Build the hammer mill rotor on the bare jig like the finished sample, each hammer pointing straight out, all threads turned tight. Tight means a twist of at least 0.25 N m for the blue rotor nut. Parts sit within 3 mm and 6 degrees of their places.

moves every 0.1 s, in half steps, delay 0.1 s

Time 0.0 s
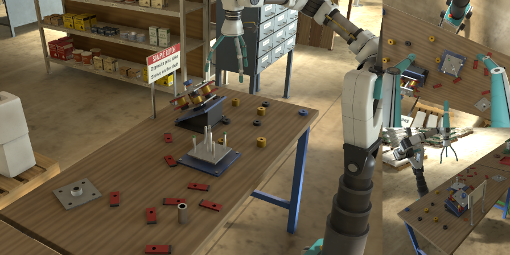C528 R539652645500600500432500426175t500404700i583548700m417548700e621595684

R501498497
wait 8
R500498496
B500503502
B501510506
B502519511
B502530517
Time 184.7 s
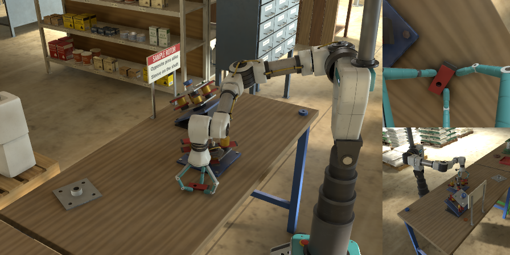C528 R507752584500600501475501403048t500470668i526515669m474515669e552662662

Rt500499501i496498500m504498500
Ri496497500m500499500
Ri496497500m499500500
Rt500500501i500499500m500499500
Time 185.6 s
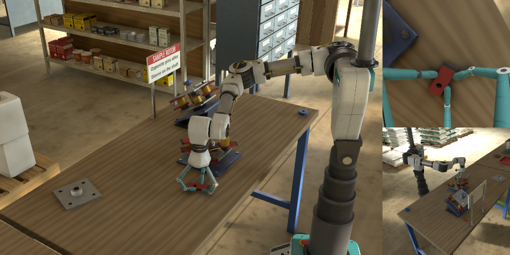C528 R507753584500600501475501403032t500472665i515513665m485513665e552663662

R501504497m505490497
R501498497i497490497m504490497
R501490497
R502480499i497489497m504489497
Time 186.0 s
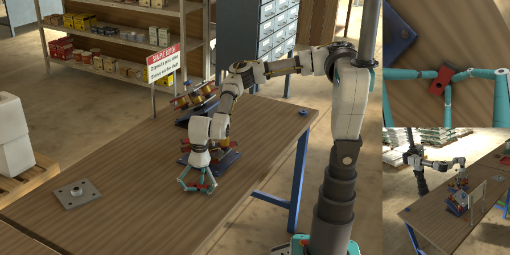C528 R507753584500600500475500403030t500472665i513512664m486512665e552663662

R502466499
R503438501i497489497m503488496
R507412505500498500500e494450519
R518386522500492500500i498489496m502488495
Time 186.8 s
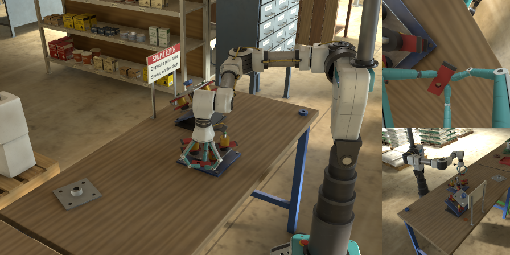C528 R512728592499600500482500402030t500471666i513511665m486511666e552651672

R574424619501468497500e548454630
R578438627501466497500
R581448629501466497500
R583456633501468497500
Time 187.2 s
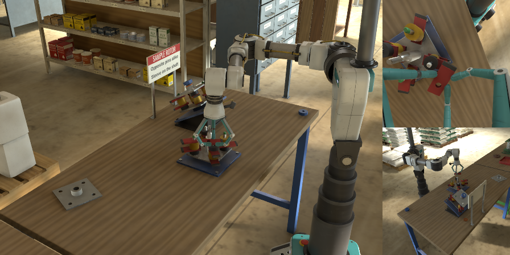C528 R523717611499600500499500400030t500471666i513511665m486511666e559643693

R583468633501470497500
R578492622501474497500e594496614
R566512603502478499500
R547530570502486499500i501488497m500488496
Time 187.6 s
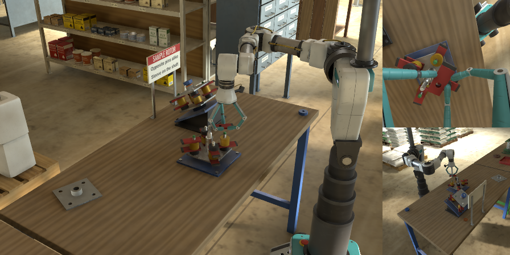C528 R535713632500600499515499401030t500471666i513511665m486511666e572641714

R529538539502492499500
R514536515
R504528504
R504516498
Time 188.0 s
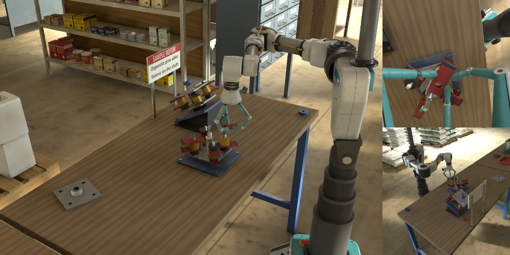C528 R540718640500600500520500402030t500471666i513511666m486511666e580643722

hold
hold
hold
hold
R501504497498500496500
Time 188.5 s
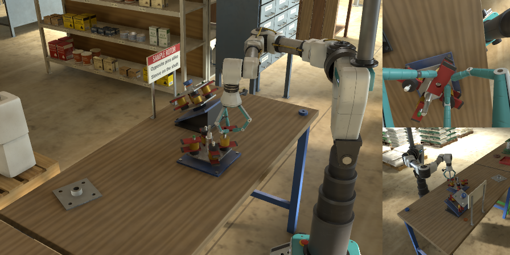C528 R540720640500600500520500402030t500471666i513511666m486511666e580645721

R502512495496502493500
R502522495496502493500
R502530495
R503536496t500517492m500488497
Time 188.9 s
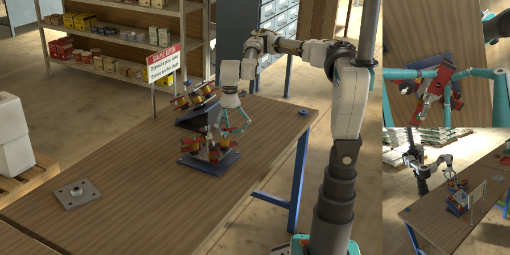C528 R540723639504600498519498402030t500471666i513511666m486511666e580646721

R501536497
R502526499
hold
hold
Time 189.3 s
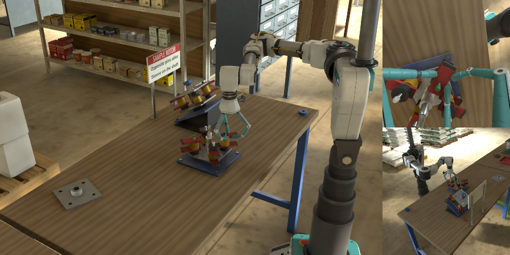C528 R540728639504600498519497402030t500471666i513511666m486511666e580649721

hold
Rt500513494i500491498m500491498
Rt500504498i500497499m500497499
R502496499t500500501i501500500m499500500
R502492499t500499504i501501500m499501500
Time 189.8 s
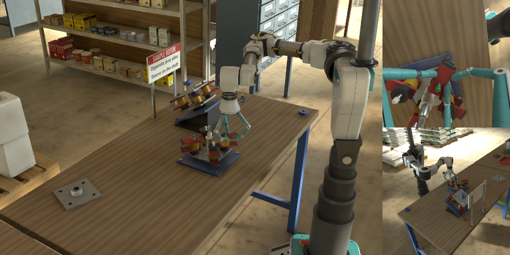C528 R540728639504600498519497402030t500471666i513511666m486511666e580649721

R502472499t500498507i502501500m498501500
R500450500t500498509i503501500m497501500
R495418503500502500500t500495516i507503500m493503500e503454505
R487400509500506500500t500496510i511504505m490504505e506444508
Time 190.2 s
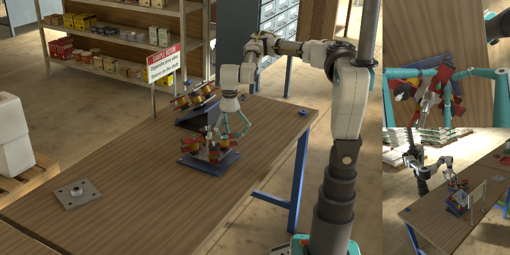C528 R540725639504600498519497402036t500468674i515512666m484513666e580648721

R459408530501516502500t500499501m491503505e509448509
R431432551501526502500t500502492i506501504
R404470571504536503500t500503489m498500501
R390500583504542503500t500503491
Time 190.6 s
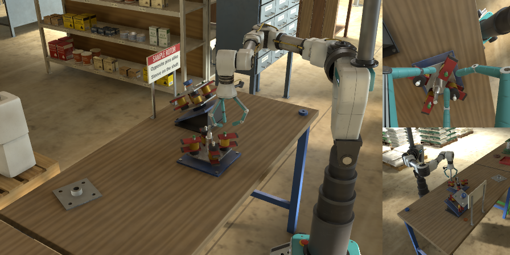C528 R535712643503600498513498401052t500466680i526516671m474516671e581640722

R385520587504542504500
R389528586504540504500t500500499
R408524571504532504500e492510493
R431518553502522504500
